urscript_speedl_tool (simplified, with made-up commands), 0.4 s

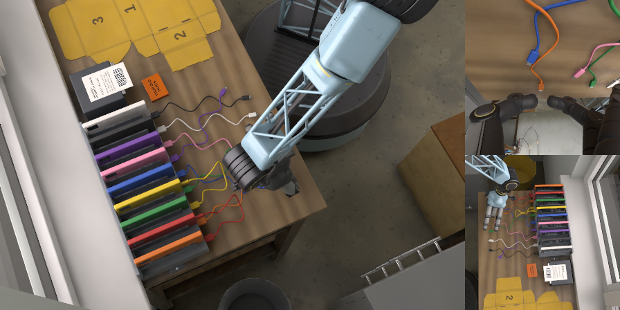R 134 1277 428, 35 89 29, -45 -11 88, 15, tips 0 -20 158, 30 125 157, 0 18 160, -30 125 157. Camera 2052, 0 94 34, 100 0 0

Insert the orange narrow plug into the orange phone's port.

speedl(in_tool([0.019, -0.004, 0.038, -0.07, -0.45, -0.10]), a=5)
rq_move(229)
set_thumb([0.000, 0.000, 0.000])
set_index([0.000, 0.000, 0.000])
set_middle([0.000, 0.000, 0.000])
set_ring([0.000, 0.000, 0.000])
